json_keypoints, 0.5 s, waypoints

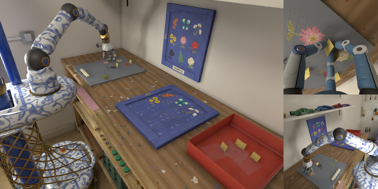R 612 287 29, 20 3 -98, 98 7 20, 24, tips 0 -20 147, 17 10 146, -17 10 146. Base. Camera -46 -1006 593, 52 67 -53, 81 -59 3
{"arm": {"points": [587.9, 283.5, 146.6, 590.8, 285.3, 24.7, 633.4, 288.5, 33.5], "thumb": [0.0, -19.9, 146.6], "index": [16.9, 10.1, 146.2], "middle": [-17.1, 9.9, 146.3]}, "base": [0.0, 0.0, 0.000]}

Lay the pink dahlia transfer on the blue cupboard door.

{"arm": {"points": [588.7, 284.8, 148.8, 591.4, 286.6, 26.8, 634.6, 289.9, 35.8], "thumb": [0.0, -19.6, 146.7], "index": [17.3, 10.5, 146.3], "middle": [-17.5, 10.1, 146.5]}, "base": [-0.1, 0.2, 0.000]}
